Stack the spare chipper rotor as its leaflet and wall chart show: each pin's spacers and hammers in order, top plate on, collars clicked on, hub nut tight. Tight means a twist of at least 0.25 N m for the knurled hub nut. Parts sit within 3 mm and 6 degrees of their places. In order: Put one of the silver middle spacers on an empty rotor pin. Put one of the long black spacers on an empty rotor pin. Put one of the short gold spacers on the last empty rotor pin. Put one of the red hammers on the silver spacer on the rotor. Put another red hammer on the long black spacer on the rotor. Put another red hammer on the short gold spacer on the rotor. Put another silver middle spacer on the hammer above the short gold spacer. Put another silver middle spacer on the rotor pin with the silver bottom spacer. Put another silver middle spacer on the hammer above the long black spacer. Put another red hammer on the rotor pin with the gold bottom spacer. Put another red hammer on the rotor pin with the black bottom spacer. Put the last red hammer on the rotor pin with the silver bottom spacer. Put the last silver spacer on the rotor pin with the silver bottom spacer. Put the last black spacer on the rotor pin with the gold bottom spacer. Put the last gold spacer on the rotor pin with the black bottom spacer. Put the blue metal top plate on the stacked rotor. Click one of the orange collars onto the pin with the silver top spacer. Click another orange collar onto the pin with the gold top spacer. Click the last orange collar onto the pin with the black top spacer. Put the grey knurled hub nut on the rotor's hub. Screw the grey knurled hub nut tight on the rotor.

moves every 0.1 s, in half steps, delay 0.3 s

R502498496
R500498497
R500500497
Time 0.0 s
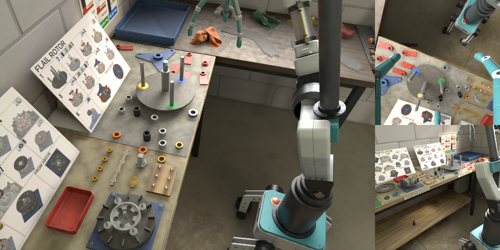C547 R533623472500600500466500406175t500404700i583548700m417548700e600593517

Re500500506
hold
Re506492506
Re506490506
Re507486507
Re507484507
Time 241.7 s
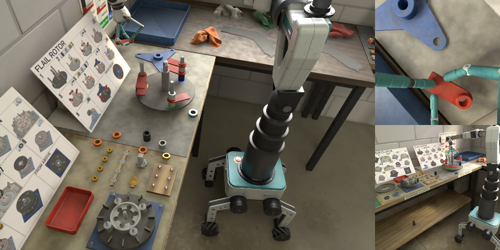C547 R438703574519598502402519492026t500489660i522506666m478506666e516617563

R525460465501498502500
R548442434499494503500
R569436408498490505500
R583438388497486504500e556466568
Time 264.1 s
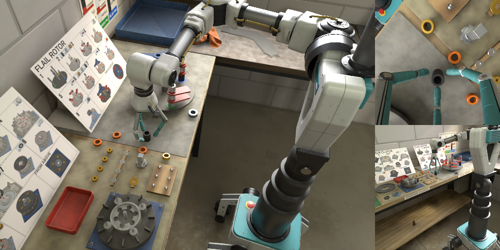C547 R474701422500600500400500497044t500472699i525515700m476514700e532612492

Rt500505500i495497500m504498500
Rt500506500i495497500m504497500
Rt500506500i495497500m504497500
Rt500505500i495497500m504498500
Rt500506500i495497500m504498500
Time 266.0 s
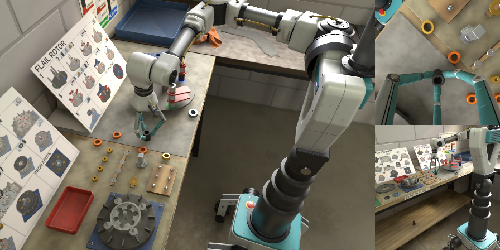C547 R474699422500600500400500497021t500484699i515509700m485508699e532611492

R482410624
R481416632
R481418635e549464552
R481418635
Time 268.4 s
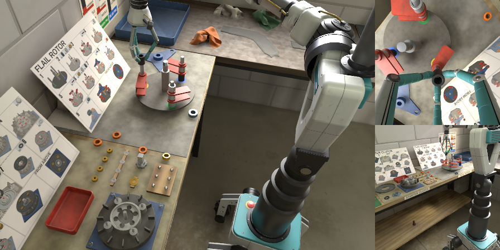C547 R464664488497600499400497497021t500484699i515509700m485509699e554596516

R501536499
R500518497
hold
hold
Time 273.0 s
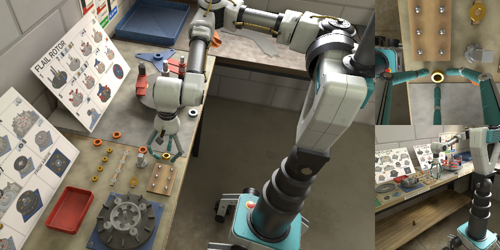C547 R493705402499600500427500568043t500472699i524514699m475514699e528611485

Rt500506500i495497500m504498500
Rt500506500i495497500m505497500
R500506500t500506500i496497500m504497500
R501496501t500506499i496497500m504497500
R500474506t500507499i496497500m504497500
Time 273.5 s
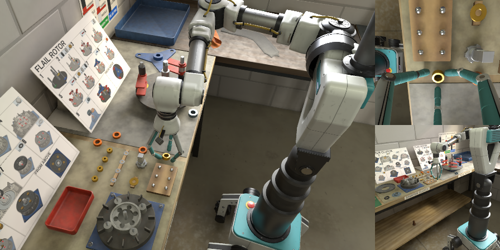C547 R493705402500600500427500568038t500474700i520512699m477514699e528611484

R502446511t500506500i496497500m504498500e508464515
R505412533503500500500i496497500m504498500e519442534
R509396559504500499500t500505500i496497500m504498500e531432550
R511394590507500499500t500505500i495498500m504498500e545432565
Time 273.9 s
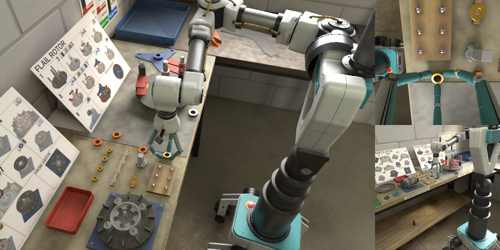C547 R493703403500600500427500568025t500482699i516509700m482510699e528611485

R514400608509500498500t500505500i495498500m504498500
R515406618510500499500t500505500i495498500m504498500
R516410623511500498500t500505500i496497500m504498500
R516412623511500498500t500505500i496497500m504497500
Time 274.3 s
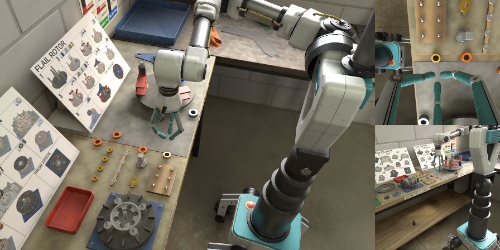C547 R494687414500600502427499568013t500488700i510506700m487508699e533601492

R514414624510500496500t500505500i496497500m504497500e574456565
R516418626510500496500m504498500e577458562
R514424627511500498500m504498500
R517444633513500496500t500503499m502499500
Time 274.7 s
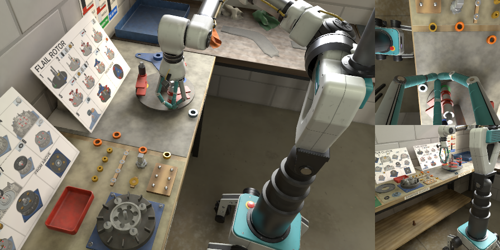C547 R497672436501600508427495568002t500494700i505503700m492504699e544592505

R516468641513500496500t500509496i489493495m509495496
R517488648513500496500t500516494i481489491m517490492
R517496648514500498500t500519492i477486488m521487489e581514554
R519498647514500498500e578516548
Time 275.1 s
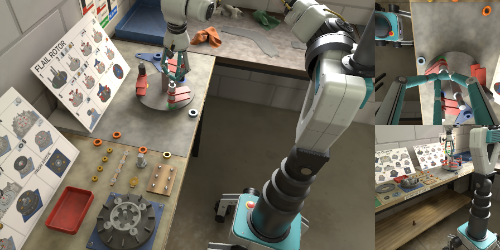C547 R499660459502599513426492567000t500495700i505503701m494504700e557586516

R518500640514500498500e571516541
R515504616511500498500m520488490
R511508587
R507506547
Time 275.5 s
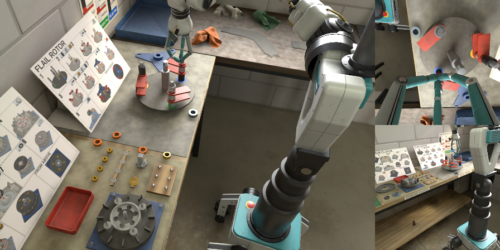C547 R502659485503598520426489567000t500497699i503504700m495503699e571588525

hold
R501498501503500500500
R500498497
hold
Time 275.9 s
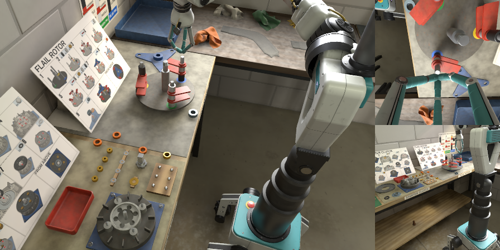C547 R504661500504597523426487566000t500497699i503504700m495503699e579590530

hold
R500486476500496500500t500513494i482488490m517490491
R496476447496490498500t500498498i498497496m502498497
R491478406493474495500t500480500i515507499m485508500
R487490372489460494500t500475501i521511500m480512501e441484467
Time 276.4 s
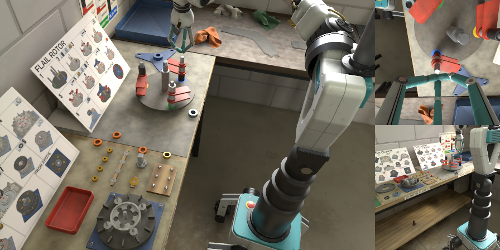C547 R504661501504597524426486566000t500497699i503504700m495503699e579591530

R484504350486450491500e430488461
R485510342485446492500e423492453
R485514339485448492500e419500449
R486520341486452494500m499500500e418506444
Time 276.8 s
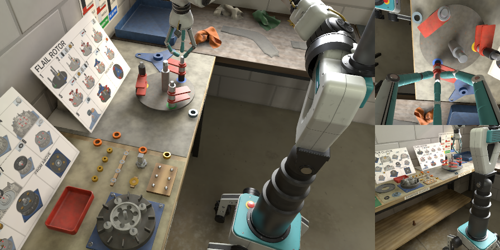C547 R502658488503598522418490557029t500478699i516510699m482510699e573588527

R486536346488456495500i501500500e417514440
R486556352487456498500e423528440
R487576359487456498500
R486584365487456498500
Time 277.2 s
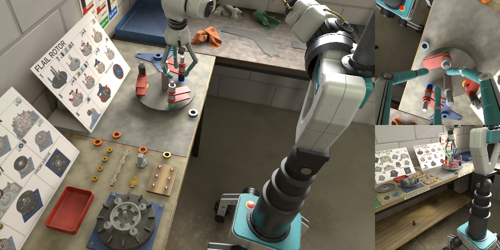C547 R499661460502599515405498530046t500471700i525514699m475515699e559587517

R488588366489458499500
R489590368489458499500
R490590369487458501500e440562430
R489588376487458501500e447560429
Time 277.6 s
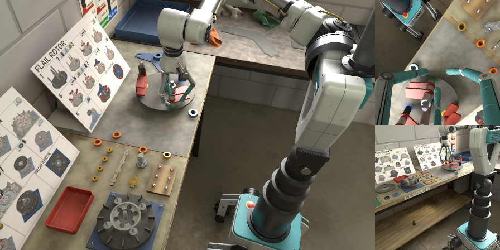C547 R496672436502600509400501504046t500471700i526514699m475515699e544592506

R492580398491466502500
R494566425494478503500
R497542457
hold
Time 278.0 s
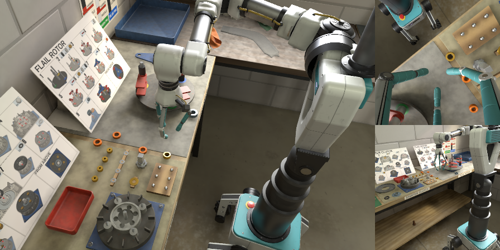C547 R494688413501600503402502479046t500471700i526514699m475515699e533603493

hold
hold
R503510497t500503500i498499500m502499500
R503522497t500505499i495498499m505497499
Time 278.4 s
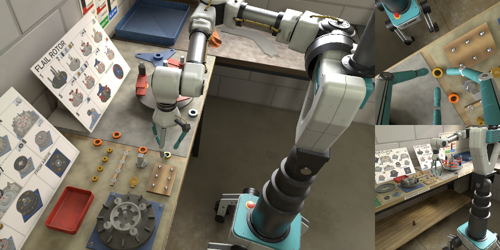C547 R493697403500600500405500470046t500471700i526514699m475515699e529609486

R503530497t500516495i481489494m520489494
R503528497t500501500i499500500m501499500
R501526499i505503502m495503502
R501522499
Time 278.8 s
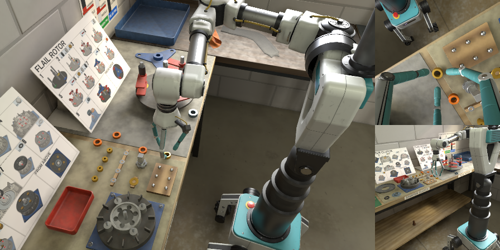C547 R493699403500600500405500470041t500474699i523513699m477513699e529610486

R501516499
hold
hold
hold
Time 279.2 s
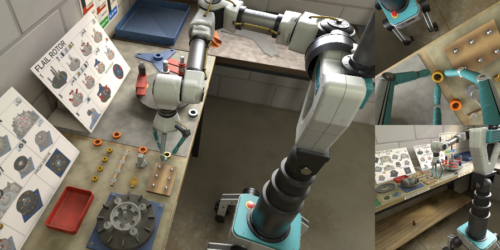C547 R493704403500600500405500470037t500475699i522513699m479512699e529613486

Rt500502500i498499500m502499500
Rt500505500i497498500m504498500
Ri497498500m504498500
Rt500505500i497498500m504498500
Rt500504500i497498500m504498500
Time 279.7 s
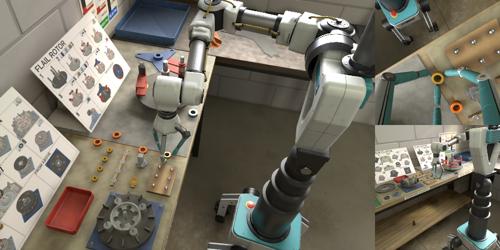C547 R493705403500600500405500470035t500476699i521512699m479512699e529614486

Rt500504500i497498500m504498500
Rt500501500i501500500m500499500
Rt500506498i493496498m507495497
Rt500512496i485492495m515491494
Rt500516494i479488492m521488491
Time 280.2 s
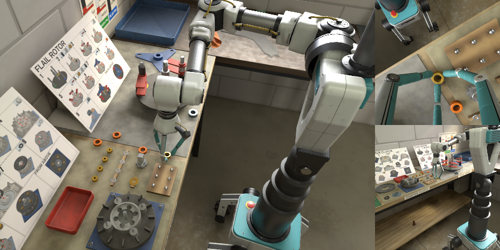C547 R493705403500600500405500470025t500483700i518510699m484510700e529614486

hold
hold
hold
R500492497
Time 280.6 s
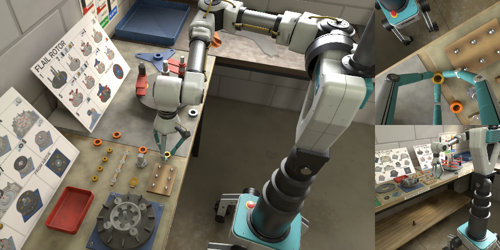C547 R493705403500600500405500470022t500485698i516509699m485509699e529614486

R501482499
R503462503
R505444514
R505422541t500513496i480490493m521487492e523450541
R507408571501500499500
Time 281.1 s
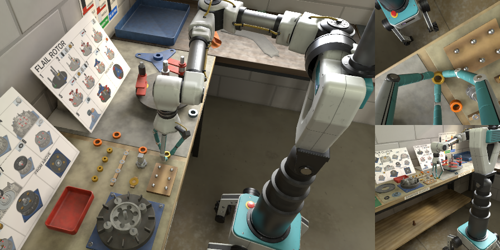C547 R493704403500600500405500470021t500485698i516509699m485509699e529613486

R512402597504500499500
R515406610506500497500
R515410618506500497500
R514412621507500496500
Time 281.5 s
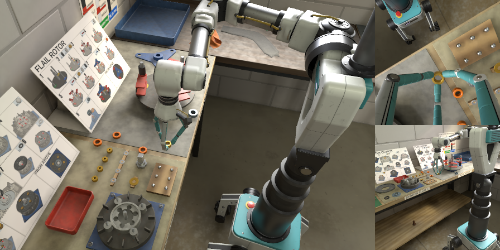C547 R494693409500600500405500470021t500485698i516509699m485509699e532606492

R514412621e575454572
R516414620507500496500e576452564
R516420623507500499500
R517430627507500499500i480491492m522488491
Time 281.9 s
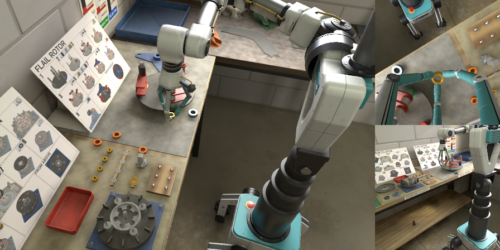C547 R496677430500600503405501470021t500485698i516509699m485509699e543597506

R518454634509500498500
R516476641507500496500
R515490645509500498500
R516496647509500498500e584516549
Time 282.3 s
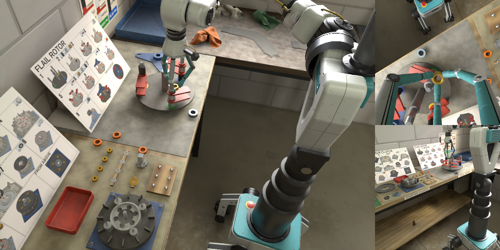C547 R499663452501600506405503470021t500485698i515509699m484509699e557590517

R519498644509500498500e578516543
R516498638509500498500e572514535
R513502614507500499500e559514527
R511506584
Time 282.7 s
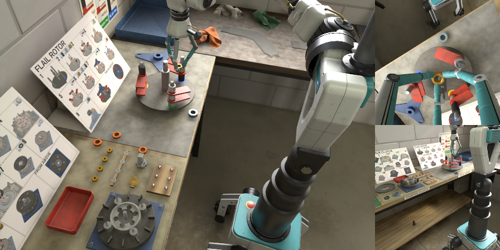C547 R501661477502600510405505470021t500485698i515509699m484509699e571592527

R507506547504500499500
hold
hold
hold
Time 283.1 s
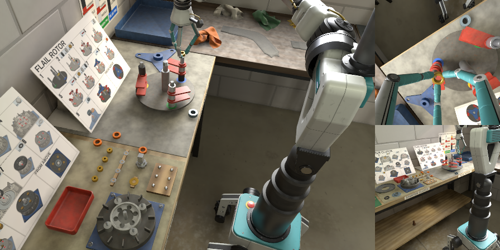C547 R504661498503599513405507470021t500485698i515509699m484509699e582594532

hold
Rm522489491
hold
R502496496
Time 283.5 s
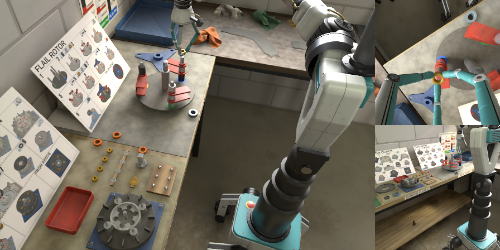C547 R504662501504599514405508470021t500485698i515509699m484509699e583595532

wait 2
R503506497496500504500
R506516497491500508500
R507524499
R504526499494500505500
R502532496
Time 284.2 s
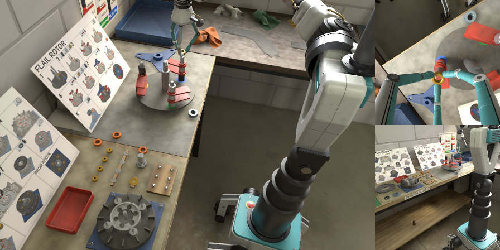C547 R504663501503599513405507470021t500485698i515509699m484509699e583595532

R500536497
R502536496
R502530496
R502520496t499512496
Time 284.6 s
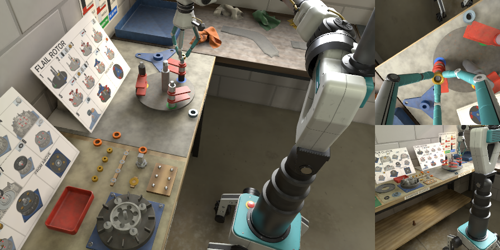C547 R504668501500600509405503470021t500485698i515509699m484509699e587598534

hold
hold
hold
Rt500506498i490496496m512495496
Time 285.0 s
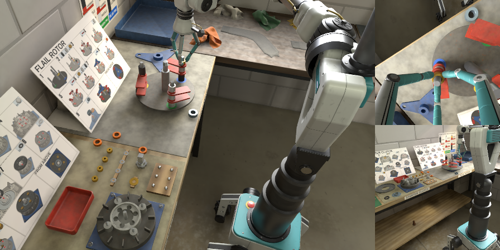C547 R504673501500600509405503470021t500485698i515509699m484509699e587600534

R500496497t500499500i500500501m501500500
Ri501500500m499500500
R501494499t500499500i501500500m499501500
R498478504t500498500i502501500m499501500
R492460515t500497500m499501500
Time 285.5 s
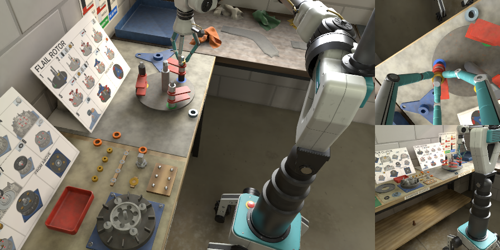C547 R504673501500600509405503470023t500484698i515510699m483510699e587601534

R473458545499500501500t500491500i507504500m494504499
R455474575497500500500t500485501i512507500m489507500e492492497
R442504600494500500500t500484501i514508500m487508500e482502495
R436528611494500500500i509505500m491505500
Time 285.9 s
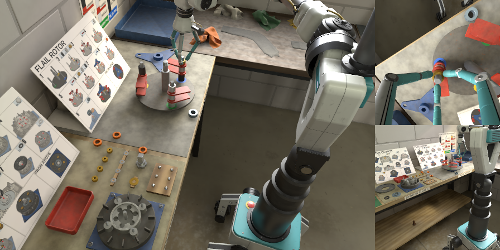C547 R504671502500600509405503470028t500481698i518511699m481511700e587600534

R436544614496500501500t500495500
R439554611496500501500
R439562608496500501500
R440568604496500501500
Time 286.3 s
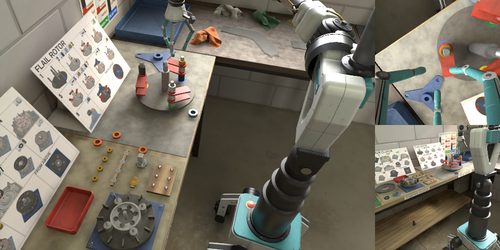C547 R495670517501600506405502470062t500463699i532519699m468519699e584599533

R442572603497500503500e434532471
R446570596497500503500
R457562578
R467550556500500503500
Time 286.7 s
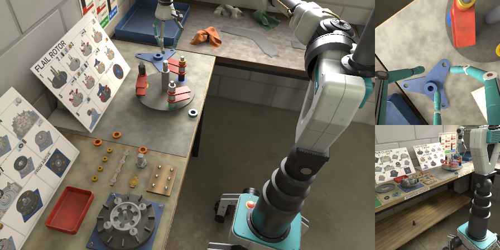C547 R484680536501600502405502470064t500462699i533519699m467519699e576604530

R481530530
hold
hold
hold
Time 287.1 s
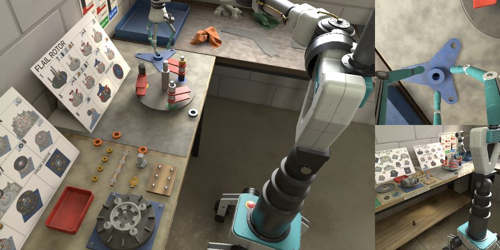C547 R476692550501600499405500470064t500462699i533519699m467519699e564609525

hold
R501518499
R503536497
R503550497
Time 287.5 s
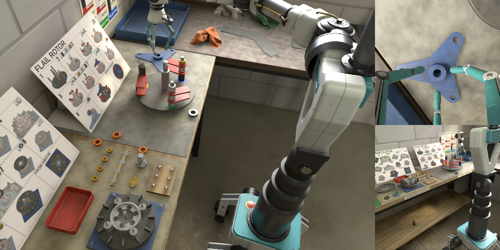C547 R474693552500600500405500470064t500462699i533519699m467519699e563611524

R503548497
R503532497
hold
hold
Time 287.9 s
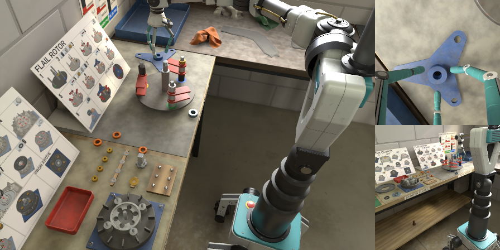C547 R474698552500600500405500470064t500462699i533519699m467519699e562613523

hold
hold
hold
hold
R503496497
